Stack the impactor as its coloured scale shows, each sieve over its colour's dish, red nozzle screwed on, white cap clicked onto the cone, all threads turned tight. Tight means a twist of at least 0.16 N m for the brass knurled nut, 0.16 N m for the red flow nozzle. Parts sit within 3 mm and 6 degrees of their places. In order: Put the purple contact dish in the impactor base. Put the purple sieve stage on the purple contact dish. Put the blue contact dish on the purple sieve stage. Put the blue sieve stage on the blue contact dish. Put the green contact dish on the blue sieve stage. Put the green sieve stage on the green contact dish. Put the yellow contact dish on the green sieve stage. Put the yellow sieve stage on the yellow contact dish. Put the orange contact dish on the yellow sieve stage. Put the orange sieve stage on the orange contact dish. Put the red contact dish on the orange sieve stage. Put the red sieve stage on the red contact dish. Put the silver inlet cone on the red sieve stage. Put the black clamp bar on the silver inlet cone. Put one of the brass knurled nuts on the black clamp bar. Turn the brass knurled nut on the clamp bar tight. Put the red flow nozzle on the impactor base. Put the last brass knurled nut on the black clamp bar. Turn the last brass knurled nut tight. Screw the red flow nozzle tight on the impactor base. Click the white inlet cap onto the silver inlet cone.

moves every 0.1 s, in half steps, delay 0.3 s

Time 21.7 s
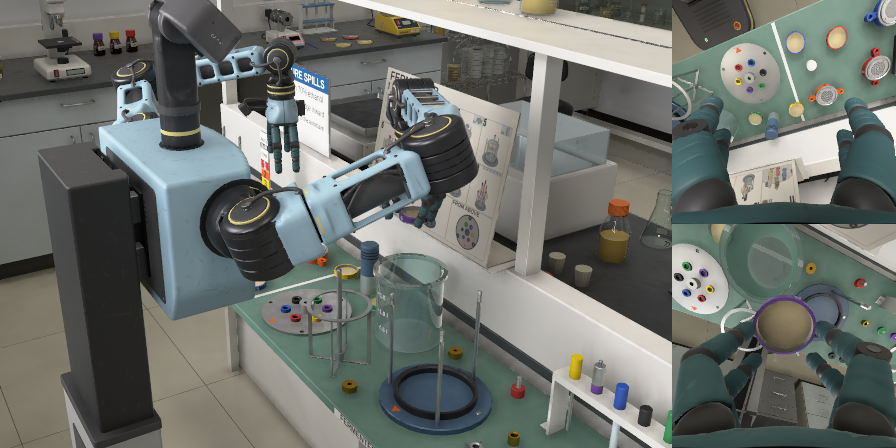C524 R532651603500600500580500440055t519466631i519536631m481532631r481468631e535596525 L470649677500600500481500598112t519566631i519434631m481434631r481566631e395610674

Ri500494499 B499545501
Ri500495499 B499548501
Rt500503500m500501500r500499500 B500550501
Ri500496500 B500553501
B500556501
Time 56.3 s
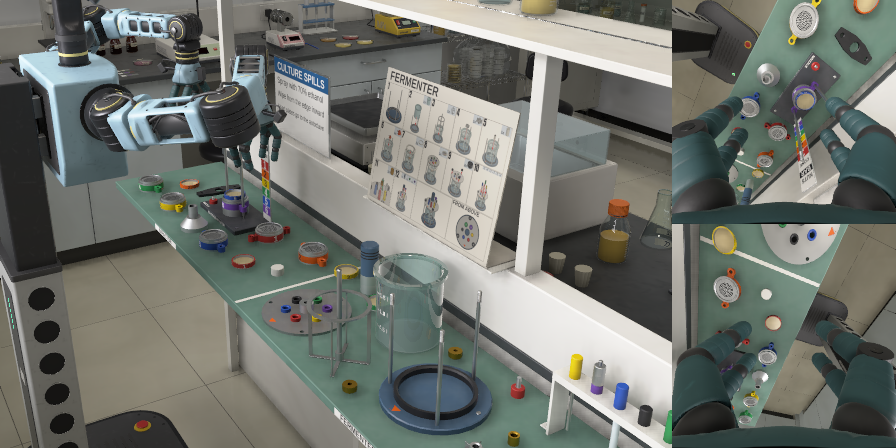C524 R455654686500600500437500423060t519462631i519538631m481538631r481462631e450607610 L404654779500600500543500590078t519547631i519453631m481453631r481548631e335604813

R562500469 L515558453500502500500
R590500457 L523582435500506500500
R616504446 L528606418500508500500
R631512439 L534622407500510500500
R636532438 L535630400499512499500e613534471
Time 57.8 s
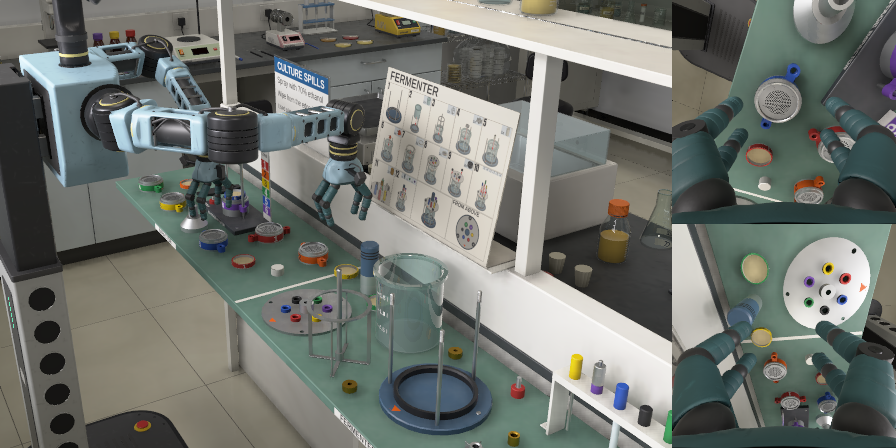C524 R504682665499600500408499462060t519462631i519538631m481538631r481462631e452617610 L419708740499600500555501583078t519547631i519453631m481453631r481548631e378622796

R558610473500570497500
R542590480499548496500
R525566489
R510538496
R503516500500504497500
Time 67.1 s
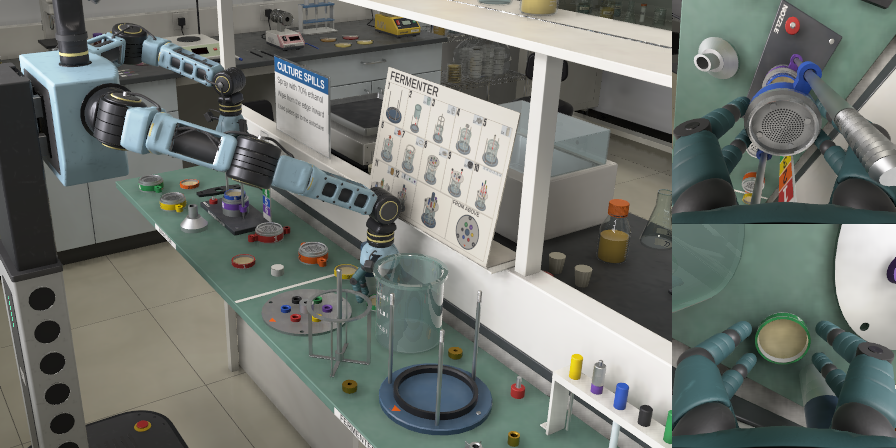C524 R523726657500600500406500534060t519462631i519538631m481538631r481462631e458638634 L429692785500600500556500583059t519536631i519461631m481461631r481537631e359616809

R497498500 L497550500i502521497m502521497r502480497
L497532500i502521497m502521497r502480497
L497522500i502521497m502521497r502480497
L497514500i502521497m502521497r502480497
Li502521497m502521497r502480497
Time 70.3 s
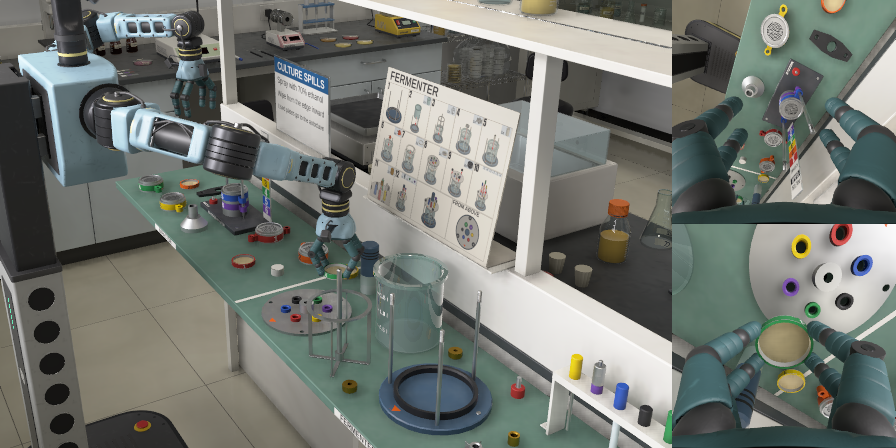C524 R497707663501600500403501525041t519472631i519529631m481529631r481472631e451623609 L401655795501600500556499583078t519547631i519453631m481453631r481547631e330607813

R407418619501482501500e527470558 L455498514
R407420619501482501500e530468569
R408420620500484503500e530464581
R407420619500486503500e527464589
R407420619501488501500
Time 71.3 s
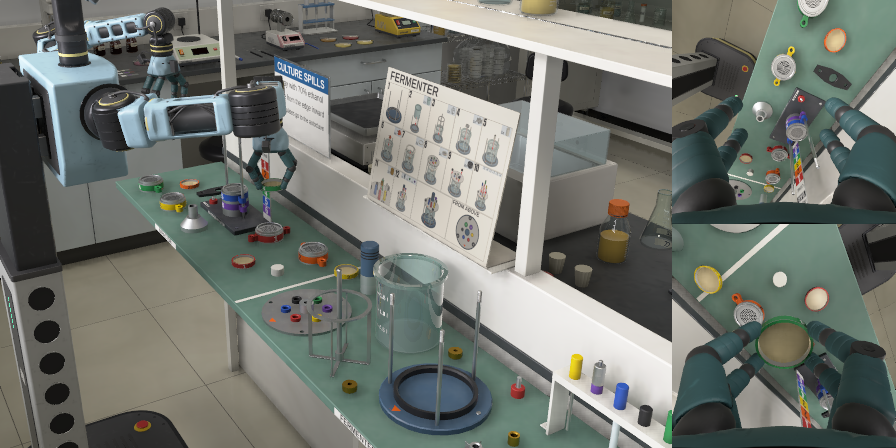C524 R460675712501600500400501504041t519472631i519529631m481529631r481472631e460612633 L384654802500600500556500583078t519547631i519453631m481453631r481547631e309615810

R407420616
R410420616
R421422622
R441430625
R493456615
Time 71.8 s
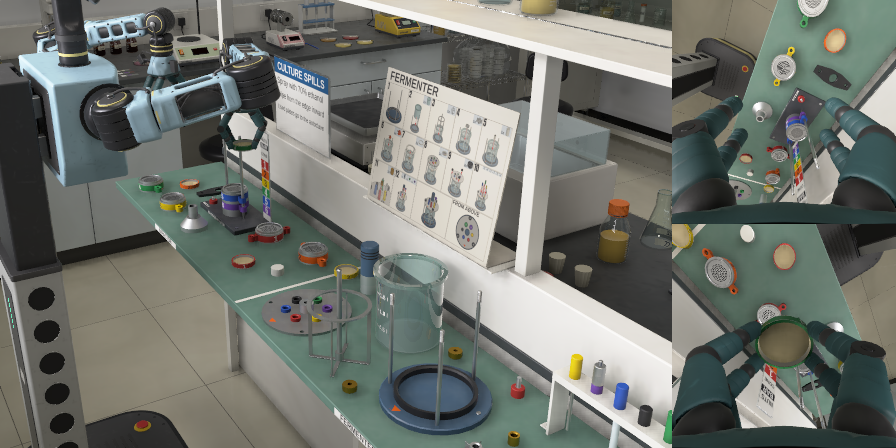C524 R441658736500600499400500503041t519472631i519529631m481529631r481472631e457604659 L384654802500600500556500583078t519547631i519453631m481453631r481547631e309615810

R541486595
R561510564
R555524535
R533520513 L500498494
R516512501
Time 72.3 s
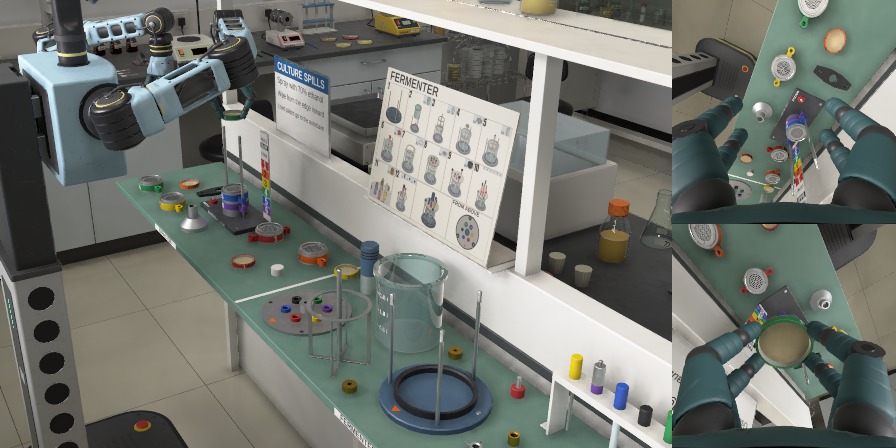C524 R436648760499600499400499503041t519472631i519529631m481529631r481472631e445600683 L383654802500600500556500583078t519547631i519453631m481453631r481547631e309615810

hold
hold
hold
hold
hold
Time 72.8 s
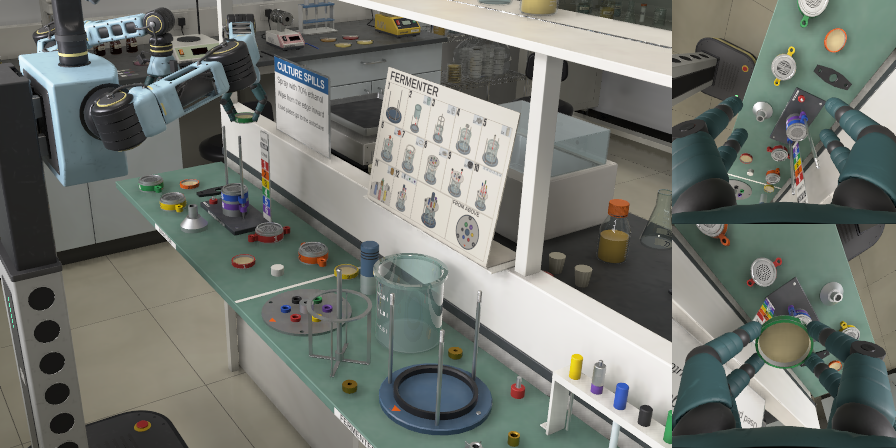C524 R441651764500600500400500503041t519472631i519529631m481529631r481472631e443602687 L383654802500600500556500583078t519547631i519453631m481453631r481547631e309615810

hold
R500500494 L500498494
R501500493
L501498493
L500498494
hold
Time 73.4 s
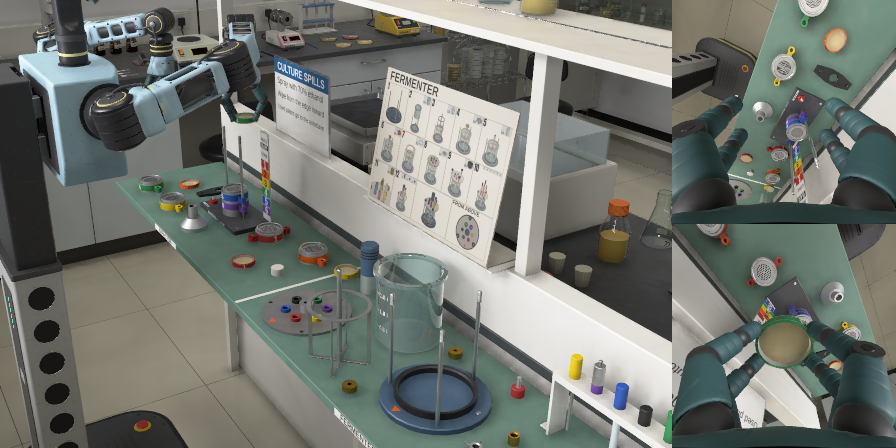C524 R441651764500600500400500503041t519472631i519529631m481529631r481472631e443602687 L383654802500600500556500583078t519547631i519453631m481453631r481547631e309615810

hold
hold
B500507500
B500520500
B500533499
B500542499
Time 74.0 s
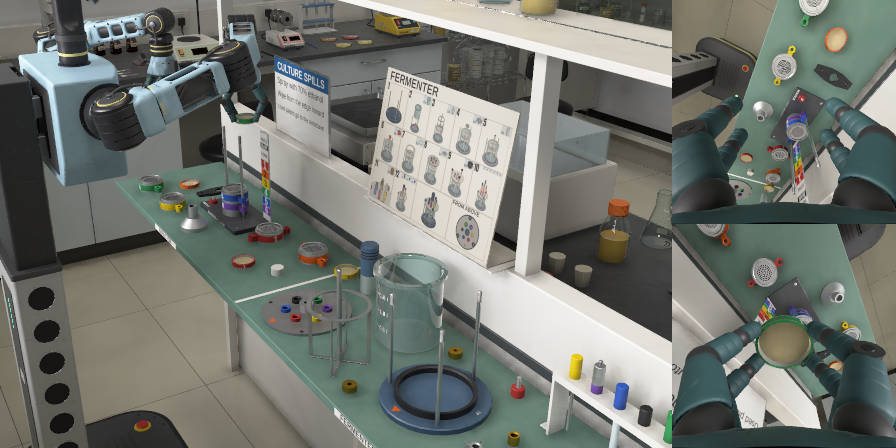C524 R441651763500600500400500503041t519472631i519529631m481529631r481472631e443603686 L384654802500600500556500583078t519547631i519453631m481453631r481547631e309615810

R492500509 B500544499
B500540500
B501529500
B501514500
hold
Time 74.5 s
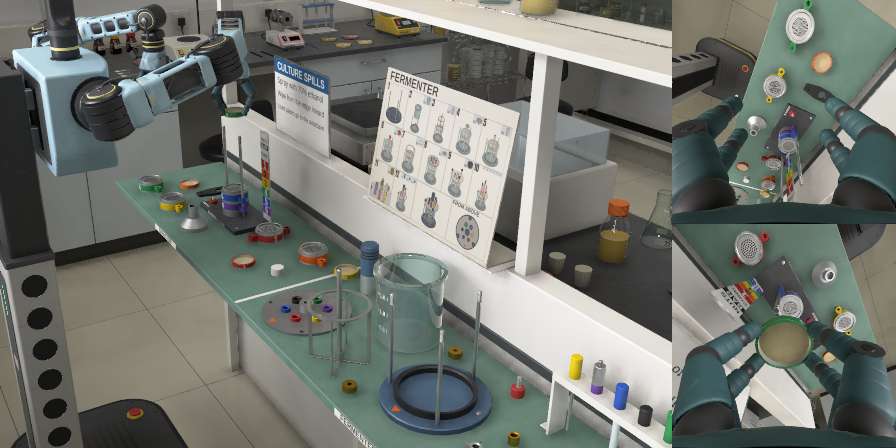C524 R431651780500600500400500503041t519472631i519529631m481529631r481472631e435603701 L374654819500600500557500582078t519547631i519453631m481453631r481547631e301615825

hold
hold
hold
hold
hold
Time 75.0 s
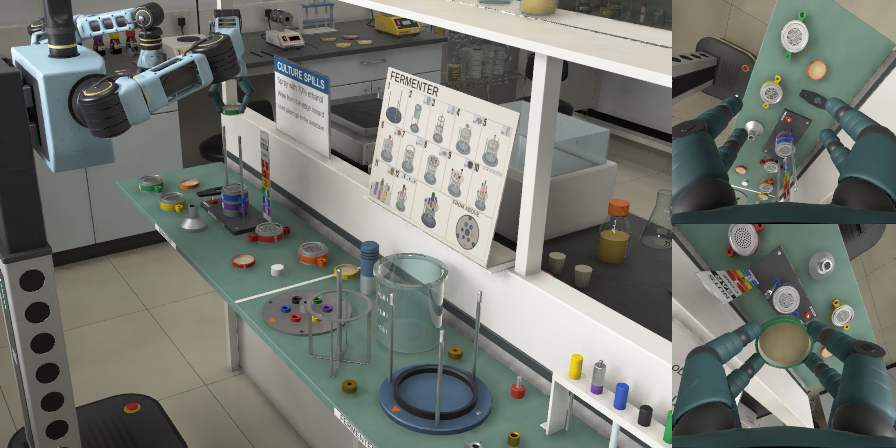C524 R431651783499600500400499503041t519472631i519529631m481529631r481472631e432602706 L373654821500600501557500582078t519547631i519453631m481453631r481547631e298614832

hold
hold
hold
hold
hold
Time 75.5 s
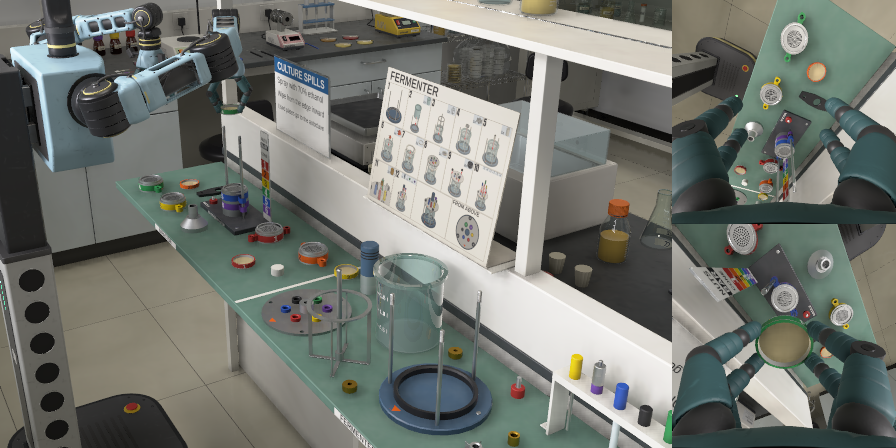C524 R429651784500600500400500503041t519472631i519529631m481529631r481472631e431603707 L372654823500600500556500583078t519547631i519453631m481453631r481547631e297615832

hold
R499508499
R499518499
R497534500
R496544501
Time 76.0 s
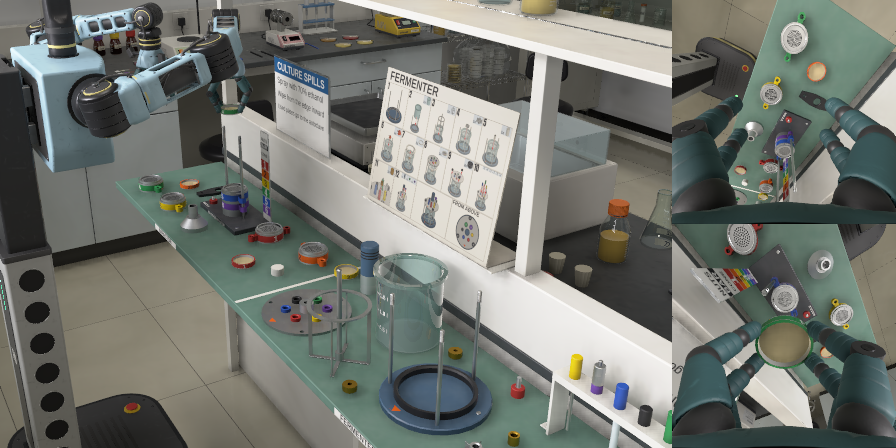C524 R429651784500600500400500503041t519472631i519529631m481529631r481472631e431603707 L372654823500600500557500582078t519547631i519453631m481453631r481547631e297615832

R496544501
R497536500
R499522499
R499510496
hold
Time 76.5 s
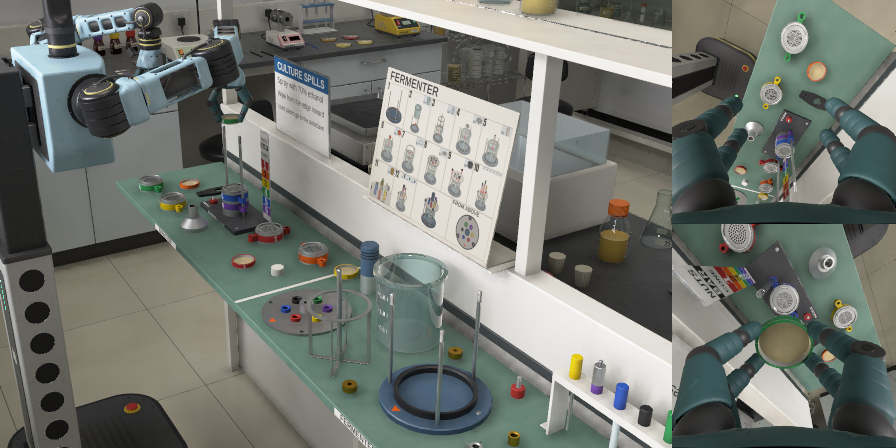C524 R429659785500600500400500503041t519472631i519529631m481529631r481472631e432605708 L372654823500600500557500582078t519547631i519453631m481453631r481547631e297615832

hold
hold
R499512496
R499528496
R499554496
R500574497
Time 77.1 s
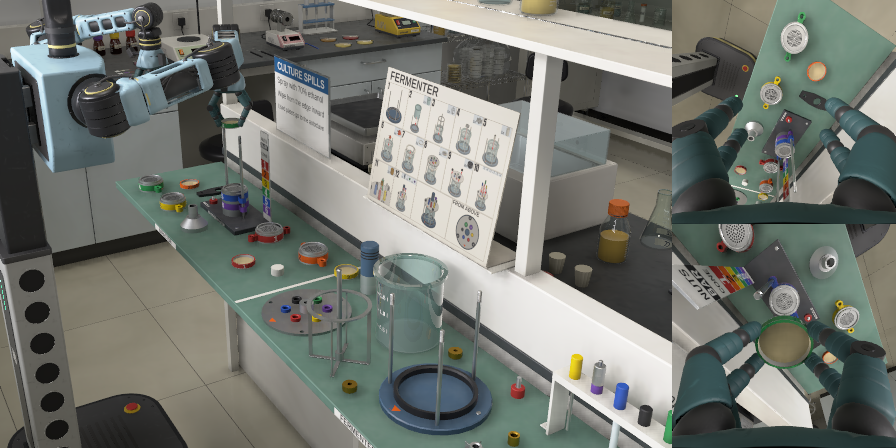C524 R429661785500600500400500503041t519472631i519529631m481529631r481472631e432607708 L372654822500600500557500582078t519547631i519453631m481453631r481547631e297615832

R500586497
R499592496
R499594496
R499596496
R499596496
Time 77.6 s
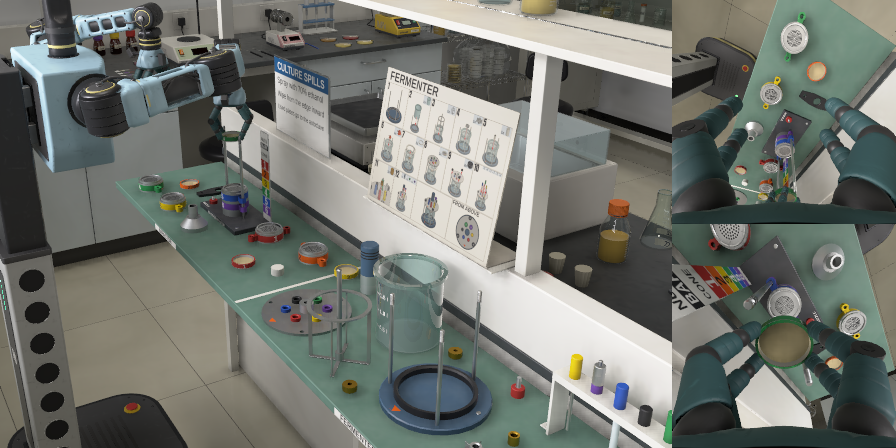C524 R429672785500600500400500503041t519472631i519529631m481529631r481472631e433612708 L372654822500600500557500582078t519547631i519453631m481453631r481547631e297615832

R499594496
R497588497
R499580496
R499560496
R500542497501498499500
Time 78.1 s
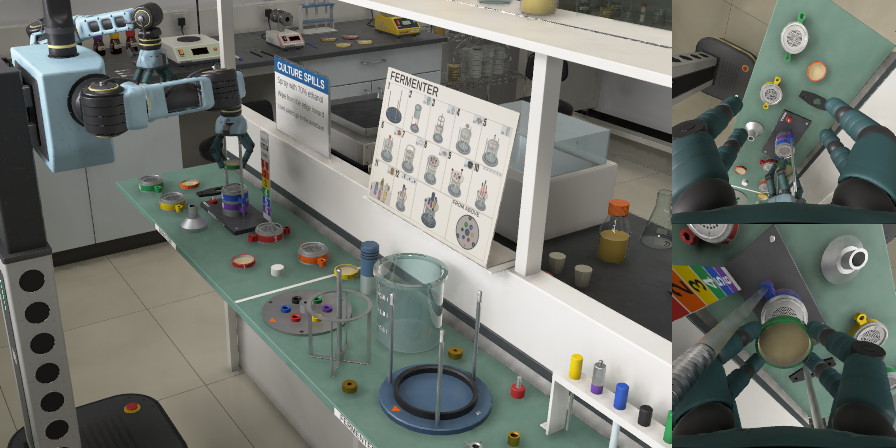C524 R429692785500600500400500503041t519472631i519529631m481529631r481472631e432622709 L372654822500600500557500582078t519547631i519453631m481453631r481547631e297615832

R499526499
R500518497
R500510497
hold
Rt500511498m500480494
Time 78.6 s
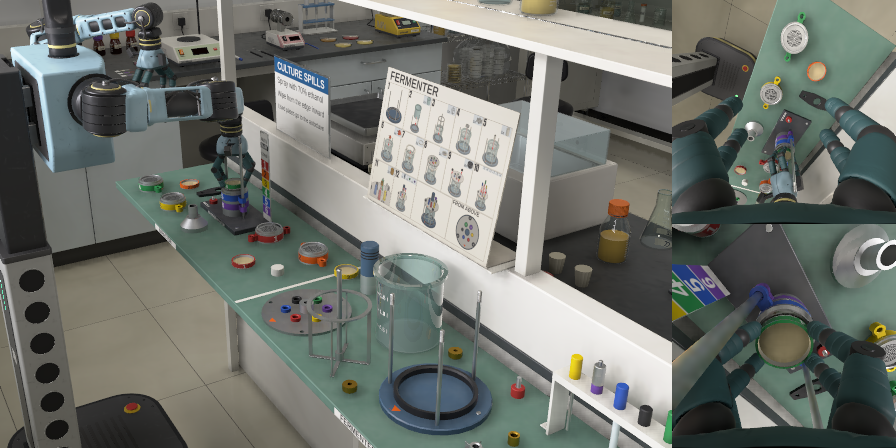C524 R429705785500600500400500502041t519472631i519529631m481529631r481472631e431628711 L372654822500600500557500582078t519547631i519453631m481453631r481547631e297615832

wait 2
R499498496t500506499i500490498m500490498r500510498 L496512501
Rt500501500i500501500m500501500r500501500 L492528506
R499496496t500498500i500502500m500503500r500498500 L486554514
R500492497t500496500i500504500m500504500r500496500 L479578521500498500500
R500480497t500491500i500508500m500508500r500491500 L473604530
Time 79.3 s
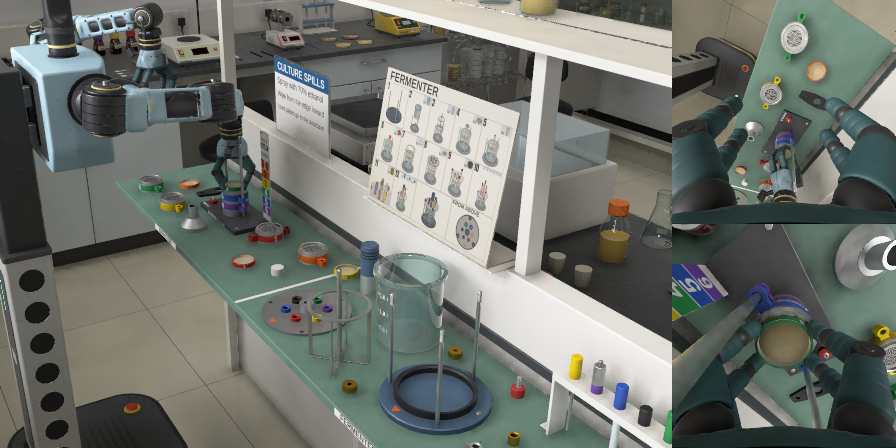C524 R429706785500600500400500502041t519471631i519529631m481529631r481471631e430629711 L372654823500600500557500582078t519547631i519453631m481453631r481547631e297615832

R499462499t499492500i500508500r500491500 L469622537500496500500
R497430497i500505500m500505500r500494500 L466634540
R499400496r500498500 L465638541501496499500
R500370497 L465638541501496499500
R501352496 L463636540
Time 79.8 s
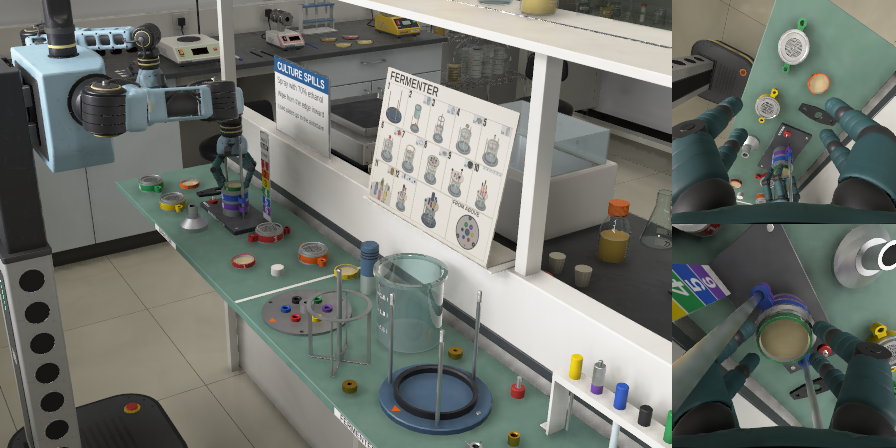C524 R429704785500600500400500502057t519464631i519536631m481536631r481464631e431628710 L368671828500600499556501583078t519547631i519453631m481453631r481547631e291620829

R501340493499502501500 L468628535503496500500
R508340486499504501500 L472614531
R530358459500514500500 L482588521
R554386429500526500500 L489562511
R578428399499538499500 L494534503
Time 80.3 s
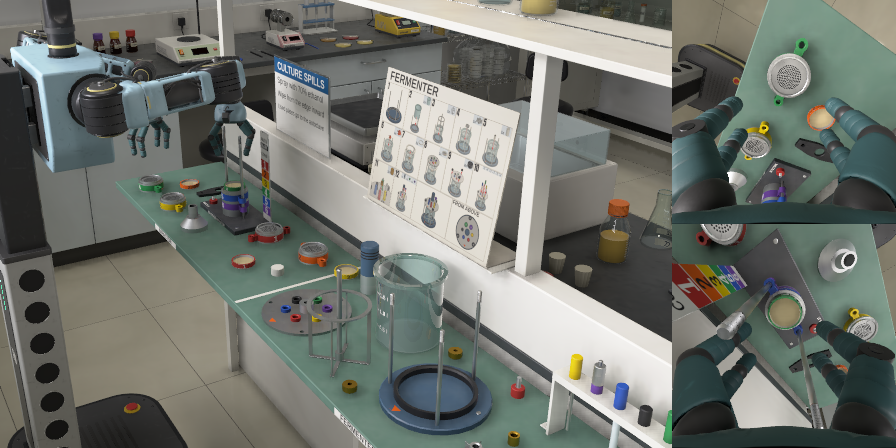C524 R429678785500600501400500502061t518462631i519538631m481538631r481462631e433615708 L361700837500600499553501585078t519547631i519453631m481453631r481547631e288622828

R593464381499546499500
R600500374499552499500
R600522374500554497500
R597548377500558497500
R593566381500560497500
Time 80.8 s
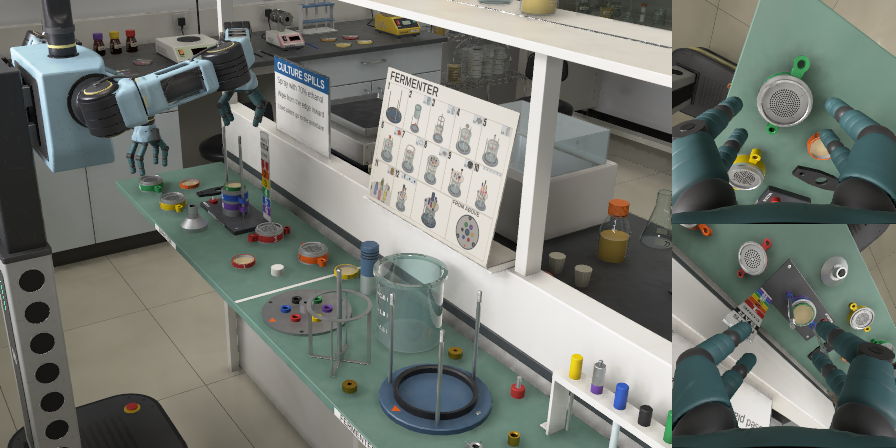C524 R440657771501600501402501521061t518462631i519538631m481538631r481462631e440604694 L358713840500600500553500585078t519547631i519453631m481453631r481547631e291623829

R589580385500562497500
R586586388501562496500e510528414
R585588390501564496500
R585590390503564497500
R583590391503562497500
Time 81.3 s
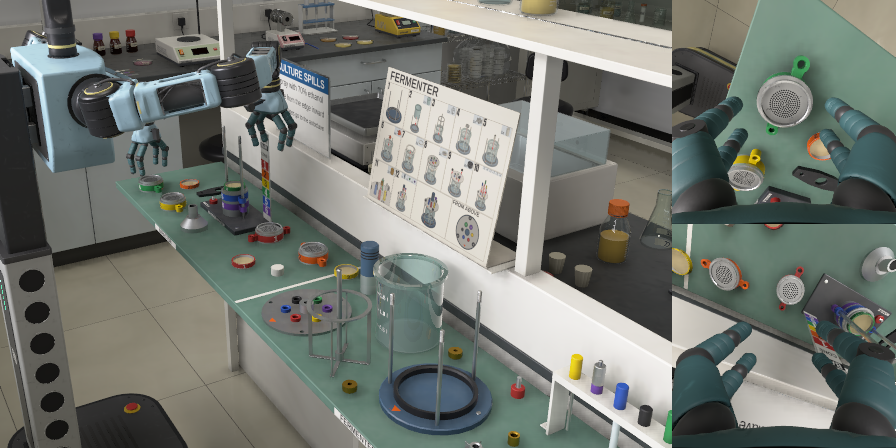C524 R461666747503600501419502558061t518462631i519538631m481538631r481462631e447608670 L358713840500600500553500585078t519547631i519453631m481453631r481547631e291623829

R583590391501560496500
R583590391503558494500
R585590392503556494500
R585590392504554496500
R583590394504550496500
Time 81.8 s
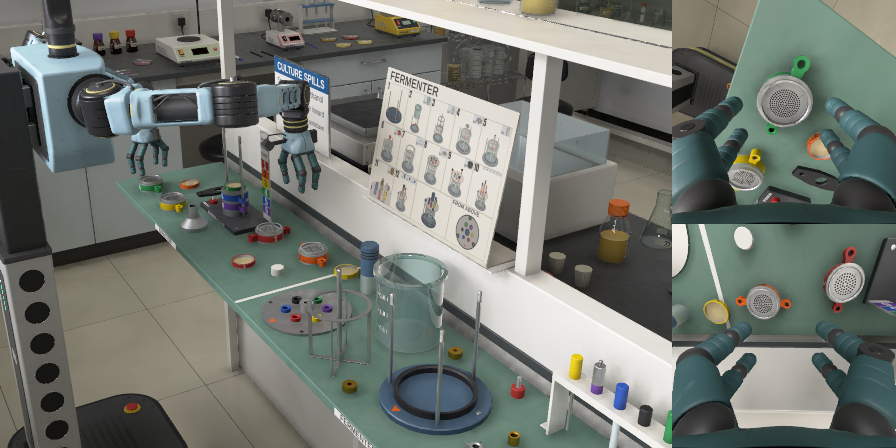C524 R479685725505600501453502588061t518462631i519538631m481538631r481462631e448615655 L358713840500600500553500585078t519547631i519453631m481453631r481547631e291623829

R576586401503542497500
R568582415501534496500
R549568439501522496500
R532552462
R516530482
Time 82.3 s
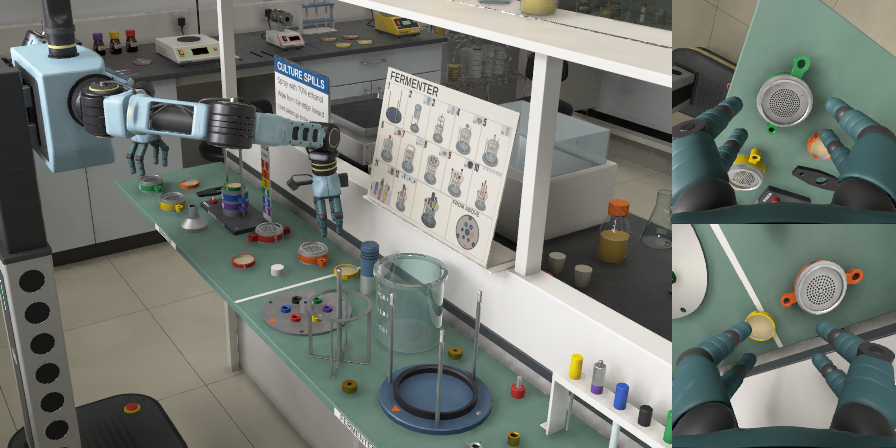C524 R497704703507600500489500599061t518462631i519538631m481538631r481462631e446624647 L358713840500600500553500585078t519547631i519453631m481453631r481547631e291623829

R504514493
R499504499500500500500
hold
hold
hold
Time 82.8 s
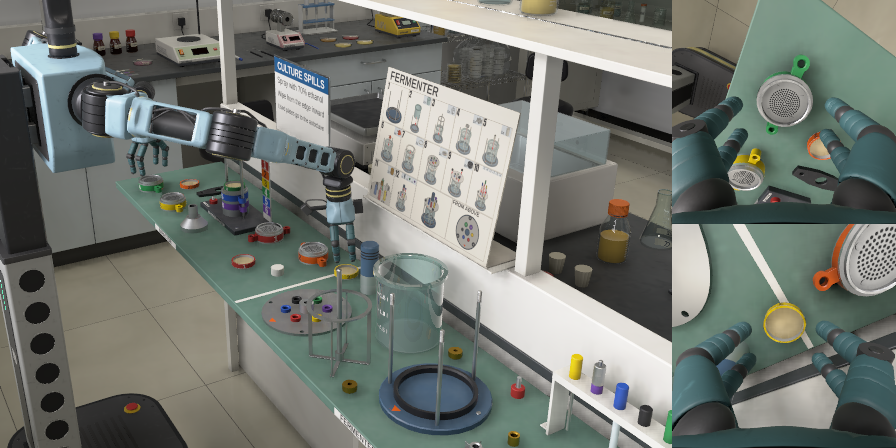C524 R504714695509600500498500600061t518462631i519538631m481538631r481462631e446629648 L358713840500600500553500585078t519547631i519453631m481453631r481547631e291623829

hold
hold
R497498500
L497498500
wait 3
L500506500
L500516500
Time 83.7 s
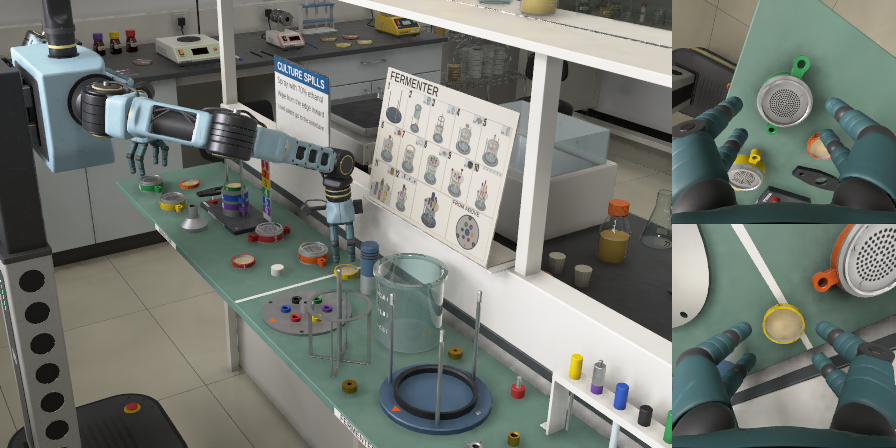C524 R504715695509600500498500600061t518462631i519538631m481538631r481462631e446629649 L358713840500600500553500585078t519547631i519453631m481453631r481547631e291623829

L500530500
L499540499
L499546499
L499546499
L499540499
L499530499
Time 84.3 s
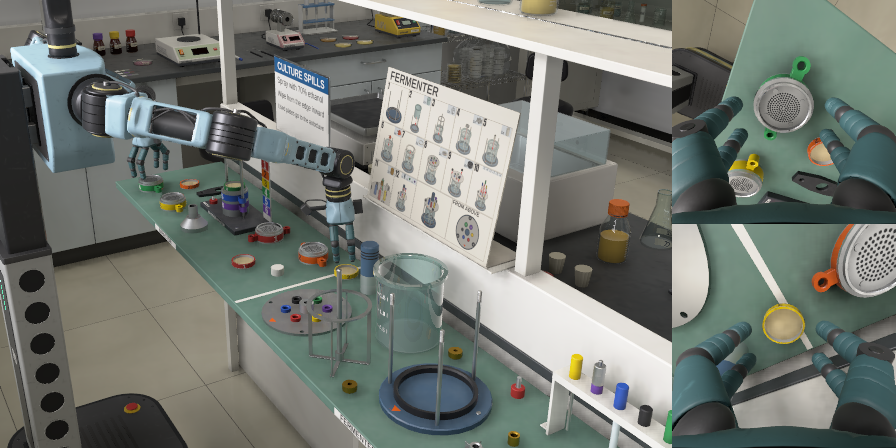C524 R504715695509600500498500600061t518462631i519538631m481538631r481462631e446629649 L358717840500600500553500585078t519547631i519453631m481453631r481547631e293624830

L499518499
hold
hold
hold
L499500499t500495500i500504500m500504500r500496500
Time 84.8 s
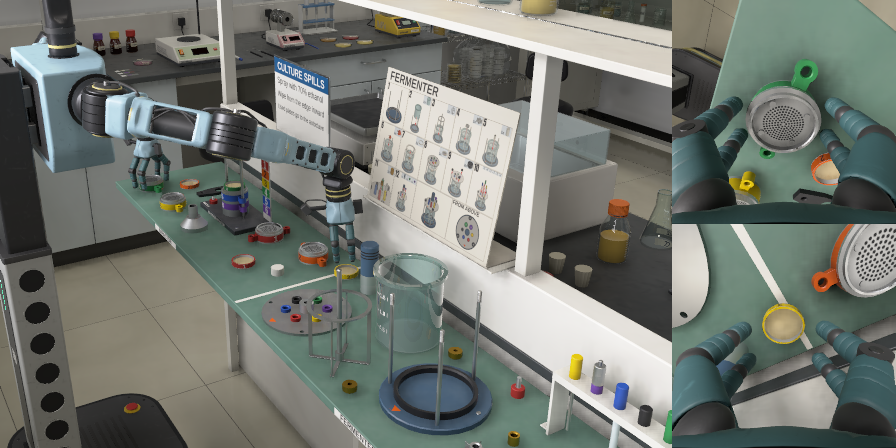C524 R504715695509600500498500600061t518462631i519538631m481538631r481462631e446629649 L359725840500600500553500585078t519547631i519453631m481453631r481547631e297625831

hold
Lt500495500i500504500m500504500r500496500
L499500499t500495500i500504500m500504500r500496500
Lt500495500i500504500m500504500r500496500
Lt500495500i500504500m500504500r500495500
Lt500495500i500504500m500504500r500495500
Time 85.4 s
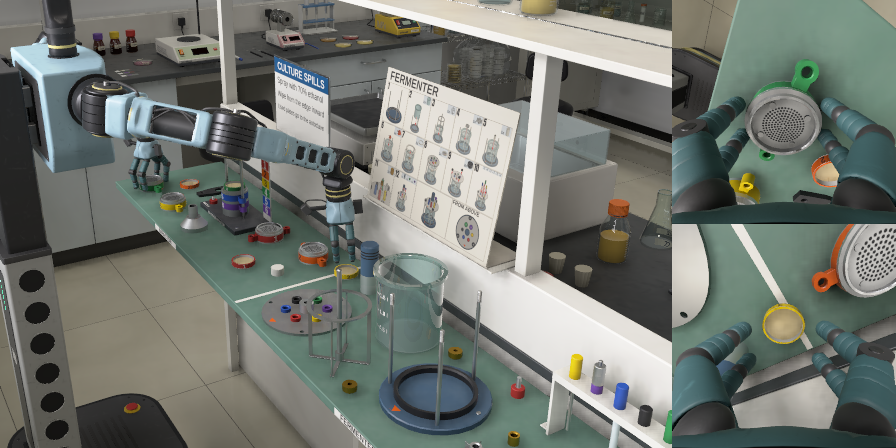C524 R504715695509600500498500600061t518462631i519538631m481538631r481462631e446629649 L359726840500600500553500585070t519542631i519456631m481456631r481544631e297625831

Lt500501500i500500499m500505500r500495500
Lt500501500i500499500m500499500r500495500
L499496499t500499500i500501500m500501500r500499500
L500482497t500493499i500510500m500509499r500491499
L504464493t500487498i500518498m500518498r500483497
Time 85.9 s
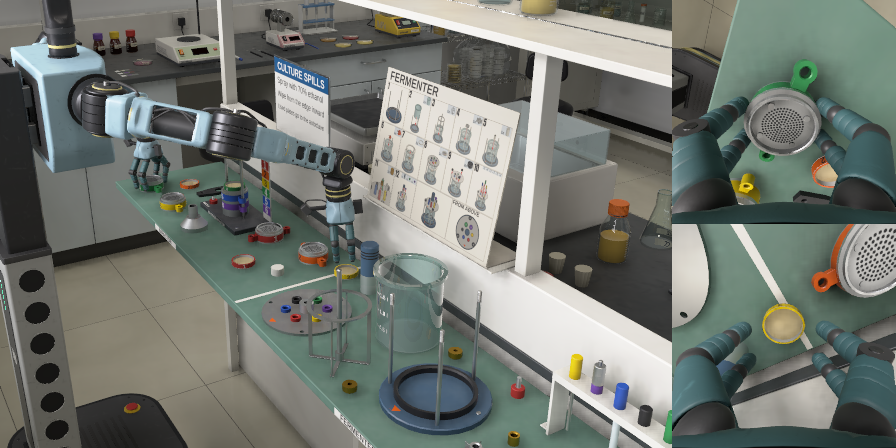C524 R504715695509600500498500600061t518462631i519538631m481538631r481462631e446629649 L359726840500600500553500585064t519538631i519459631m481460631r481538631e297625832

L518434482t500485498i500522497m500522497r500478496
R499498499 L537408469
L558388453500502500500t500487498i500521497m500521497r500480497
L573380440500504500500
L583378433e550480518
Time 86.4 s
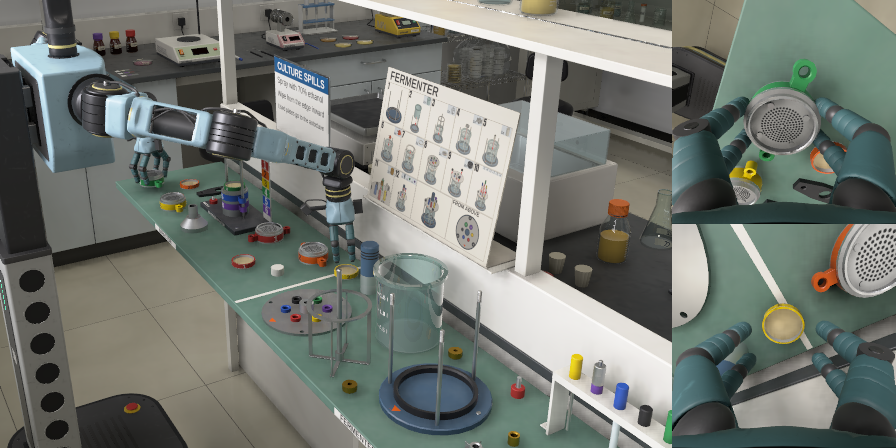C524 R504714695509600500498500600061t518462631i519538631m481538631r481462631e446629649 L360719839500600500553500585059t519536631i519460631m481461631r481536631e295625831

L588378429499504501500e565474523
L589376428499506501500e579468520
L588376426e588462517
L588376426499506499500
L588378426
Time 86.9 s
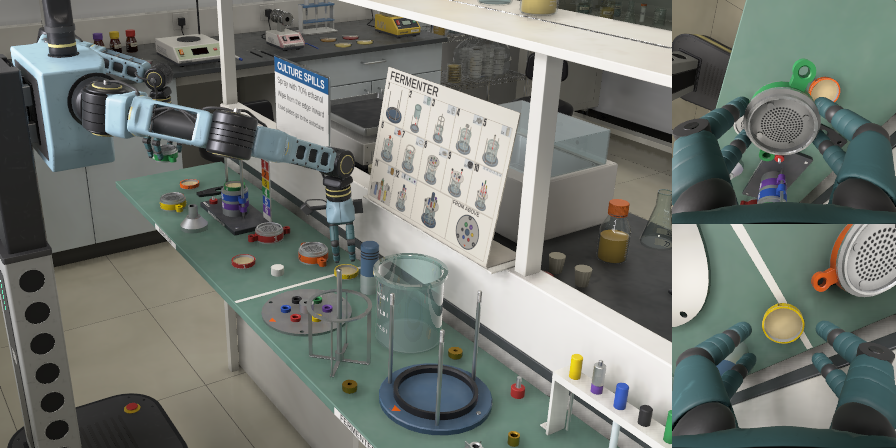C524 R504714695509600500498500600061t518462631i519538631m481538631r481462631e446628649 L376695827500600500554500584059t519536631i519460631m481461631r481536631e300621833

L590378426499506499500
L592384425
L599396418500506500500
L607414412e634448464
L616442404500504500500e640456450
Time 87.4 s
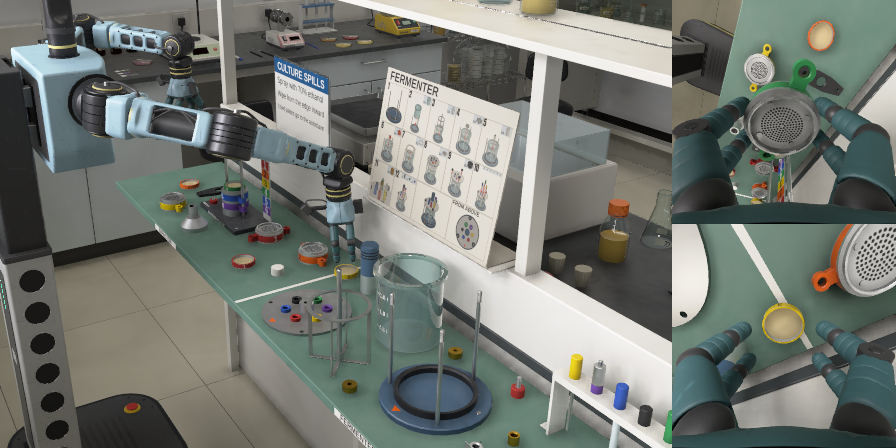C524 R504714695509600500498500600061t518462631i519538631m481538631r481462631e446629649 L395669812500600500557500582059t519536631i519460631m481461631r481536631e319613835

L621468401499504499500e641468438
L617490402
L607502412
L580514433500502497500
L554518455
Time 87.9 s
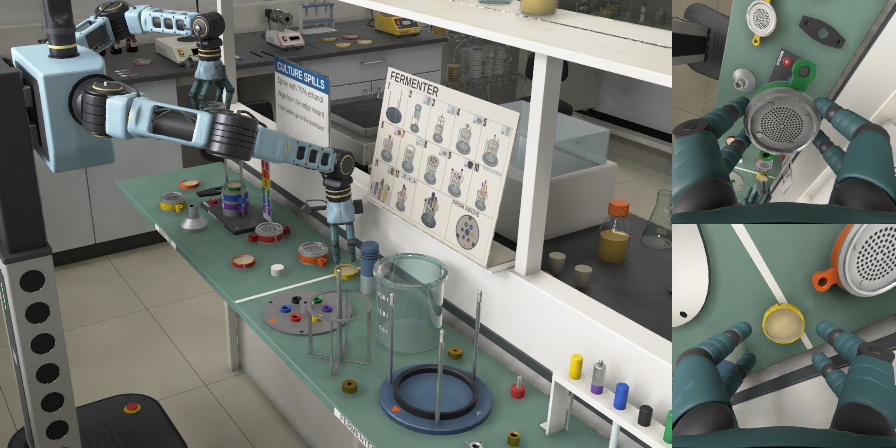C524 R504715695509600500498500600061t518462631i519538631m481538631r481462631e446629649 L419655794499600500560500580059t519536631i519460631m481461631r481536631e347603828

L525516477
hold
L500504500
hold
hold
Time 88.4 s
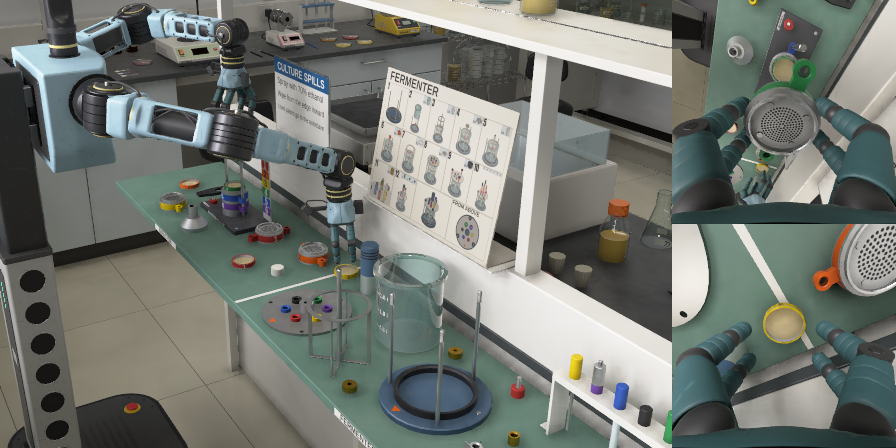C524 R504715695509600500498500600061t518462631i519538631m481538631r481462631e446628649 L433658782499600500561500579059t519536631i519460631m481461631r481536631e364603817

hold
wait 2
L494498503
hold
L496498504
hold
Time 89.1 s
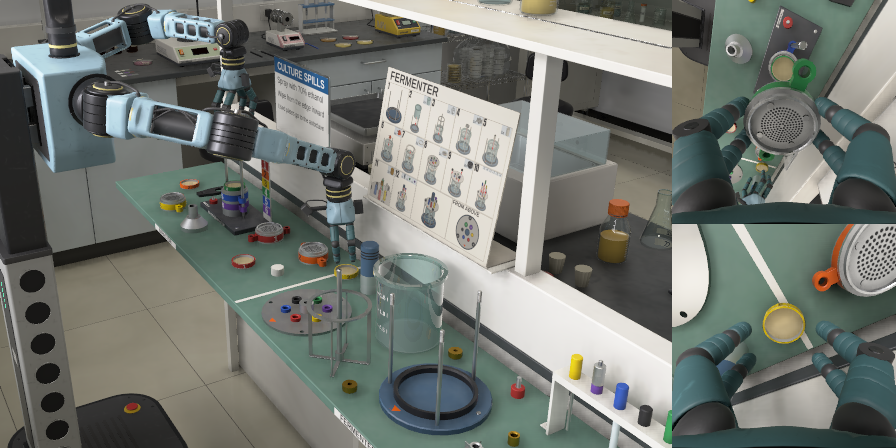C524 R504715695509600500498500600061t518462631i519538631m481538631r481462631e446629649 L433658782500600500561500579059t519536631i519460631m481461631r481536631e364603817

hold
hold
R497506500 L486504509500502500500
R497514500 L476510516500504500500
R500528500 L475522517
R501536501 L480530514
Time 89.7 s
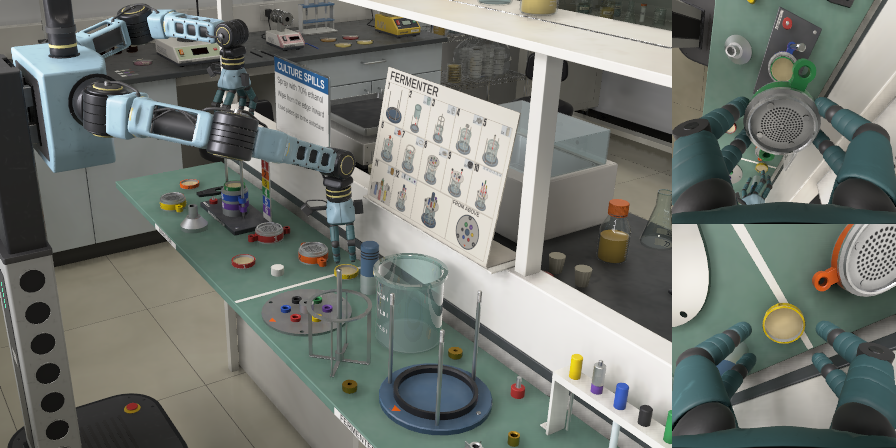C524 R504715695509600500498500600061t518462631i519538631m481538631r481462631e446629649 L433658782500600500561500579059t519536631i519460631m481461631r481536631e364603817

R501544501 L487532507
R503546500 L493530504
R501540499 L496534501
R499530499 L496546501
R497516500 L494566500
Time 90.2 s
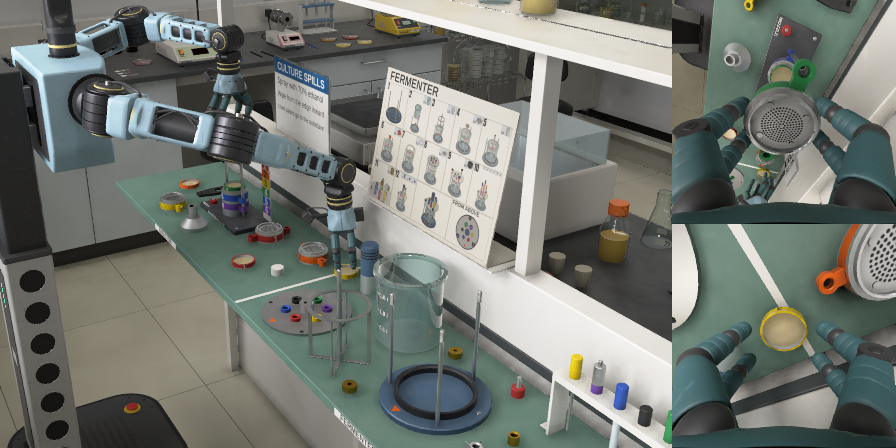C524 R504720695508600500498500600061t518462631i519538631m481538631r481462631e446632651 L430663785500600500562500578059t519536631i519460631m481461631r481536631e361605820

L496582499
L497592500
L497596500
L497598500
L496598499
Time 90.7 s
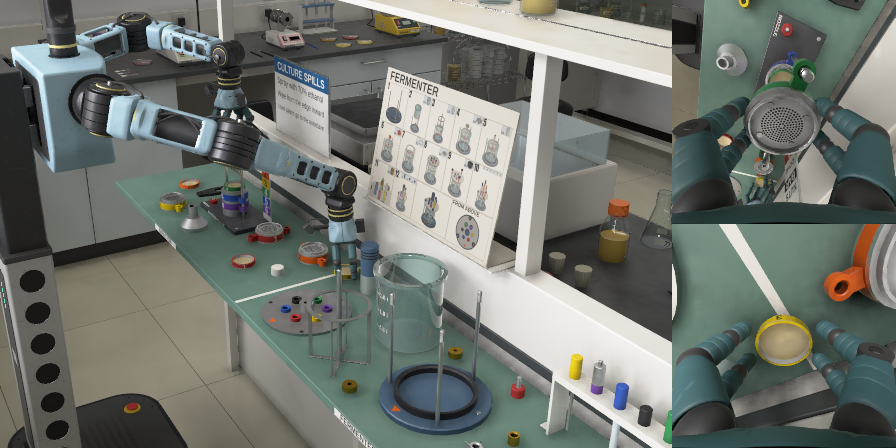C524 R505727695508600500498500600061t518462631i519538631m481538631r481462631e446635654 L429674785500600500562500578059t519536631i519460631m481461631r481536631e362610821

L496594501i501521497m501521497r501481497
L496586501i501521497m501521497r501481497
L497566500i501521497m501521497r501481497
L497544500i501521497m501521497r501481497e507518493
Re503498508 L497526500i501521497m501521497r501481497e506508494
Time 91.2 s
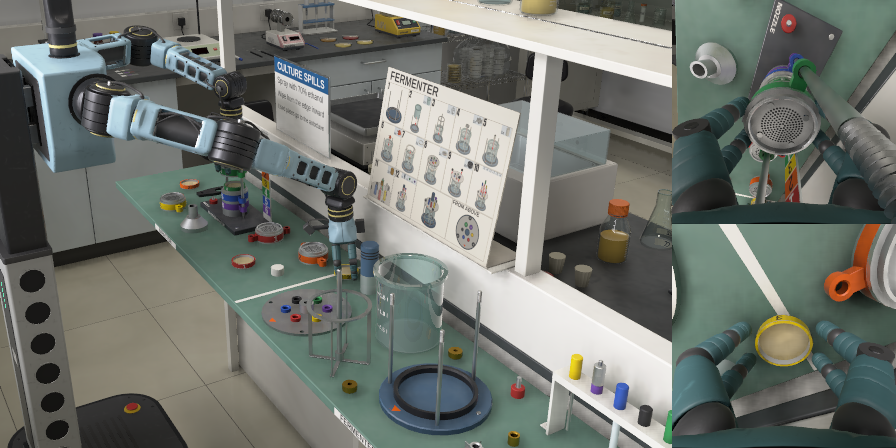C524 R505727695509600500498500600061t518462631i519538631m481538631r481462631e446635654 L430695785499600500562500578059t519536631i519460631m481461631r481536631e364619820

L496518501i501521497m501521497r501481497
L497510500i501521497m501521497r501481497
Li501521497m501521497r501481497
Li501521497m501521497r501481497
Li501521497m501521497r501481497
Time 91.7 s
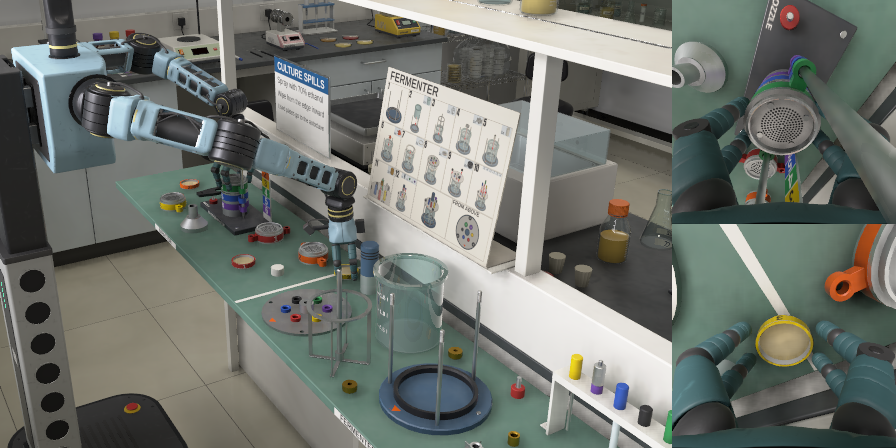C524 R505727695509600500498500600061t518462631i519538631m481538631r481462631e446635654 L429705785500600500562500578059t519536631i519460631m481461631r481536631e365624819

Li501521497m501521497r501481497
Li502521497m502521497r501481497
Li502521497m502521497r502481497
Lt499488499i502521497m502521497r502481497
Li502521497m502521497r502481497
Li502521497m502521497r502481497
Li502521497m502521497r502481497
Li502521497m502521497r502481497
Li502521497m502521497r502481497
Li502521497m502521497r502481497
Li502521497m502521497r502481497
Rt500505500i500495500m500495500r500505500 Lt500494499i501511499m501511499r501490499
R497500503 Lt500500499i500499500m500499500r500499500
Rt500505500i500495500m500495500r500505500 L497500500t500502500i500498500m500498500r500502500
Rt500505500i500495500m500495500r500505500 L496498501t500504500i500496500m500496500r500504500
R497498500t500505500i500495500m500495500r500505500 L497490500t500511501i500491500m500491500r500511500
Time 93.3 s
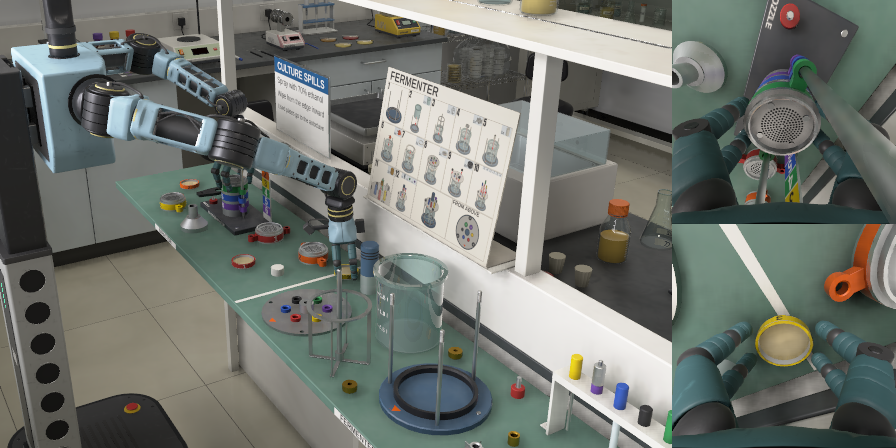C524 R505727695509600500498500600057t518464631i519536631m481536631r481464631e446635655 L429705785500600500562500578060t519536631i519460631m481461631r481536631e365624818

Rt500505500i500495500m500495500r500505500 L497476500i500491500m500491500r500512500
Rt500505500i500495500m500500501r500505500 L497450500t500506500i500497500m500496500r500507500
Rt500502500i500497500m500497500r500503500 L497422500
Rt500506499i500489498m500488498r500510498 L496392501m500502500
Rt500511497i500481495m500479495r500517495 L493370504
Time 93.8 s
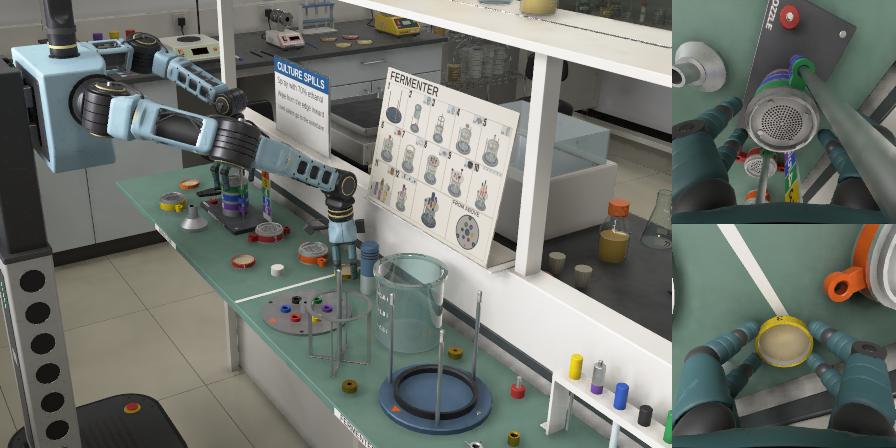C524 R505727695509600500498500600044t518470631i519531631m481531631r481469631e446635655 L429703785500600500562500578079t519547631i519451631m481452631r481547631e365623819

R496488501t500513496i500479494m500478494r500520494 L479358513
R494474503 L459360524
R486448514499498499500 L434374541
R469422531500490500500 L410394557
R451402555499478501500 L391412570e387468548
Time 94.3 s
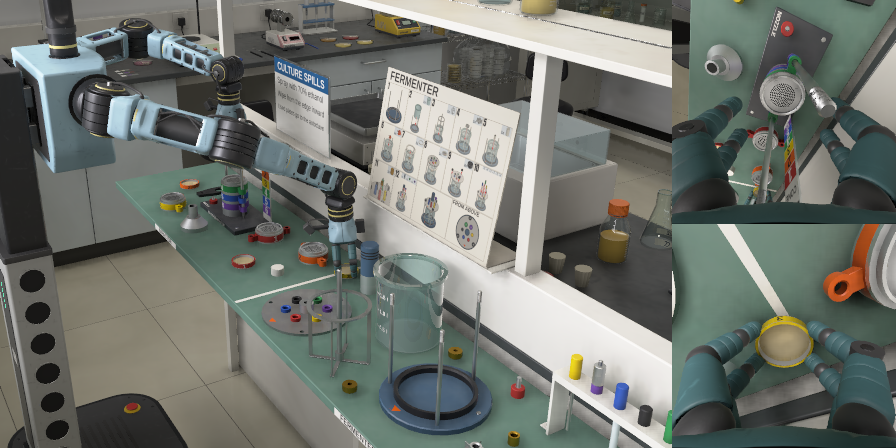C524 R505726695509600500498500600040t519472630i519529631m481529631r481472631e446635655 L428680786500600500562500578079t519547631i519452631m481453631r481548631e362614821

R435390574499466501500 L380426575e376480545
R424388588497454503500 L376440579e369492538
R417388595499446504500 L373454582
R415388596499440504500 L370468582
R415388596499434504500 L369482584
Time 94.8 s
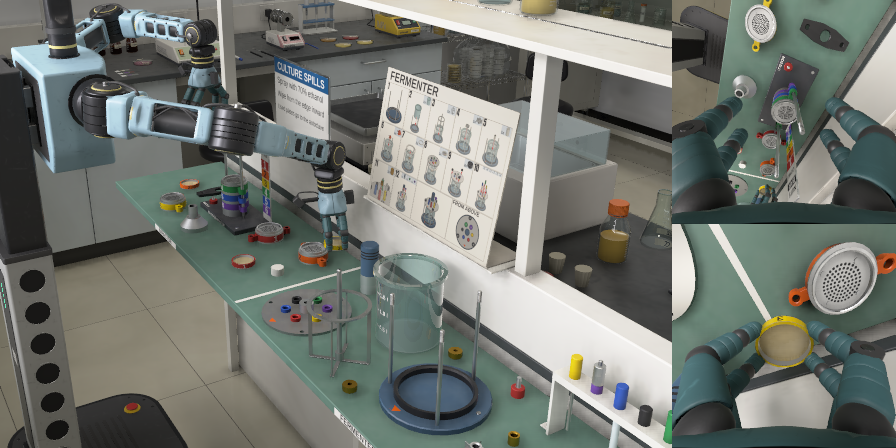C524 R497710704509600501486501599040t519472630i519529631m481529631r481472631e447626650 L409659798501600500562499578079t519547631i519452631m481453631r481548631e342605830

R415388599499430504500 L373492579
R414390598499428504500 L381498574
R415390599500426503500 L401500560
R415390596500426503500 L427500545
R417390595501426501500e499454569 L452500528
